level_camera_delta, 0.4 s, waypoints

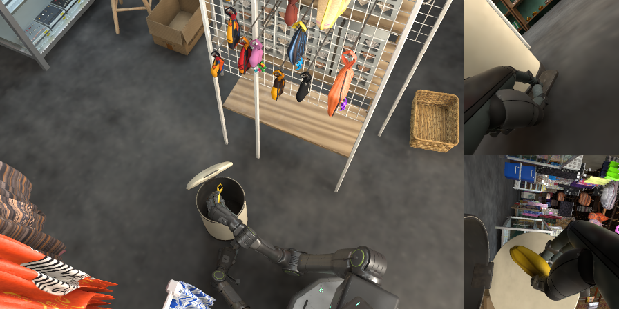R -189 1726 651, -10 35 93, -93 -36 3, 5, tips 18 45 148, 25 66 149, 5 68 148, -14 69 144, -32 66 130. L -152 2190 494, 4 96 29, -28 29 -92, 0, tips 39 -93 113, 34 -130 144, 6 -48 76, -11 -45 70, -26 -45 65. Camera 2194, -6 89 45, 100 7 0

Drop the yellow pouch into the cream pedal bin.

R479578528491490501495t499514495i499491497m500496498r500499500 L499509495496500502500t500500500i498519505m500500500r500500500l500500501
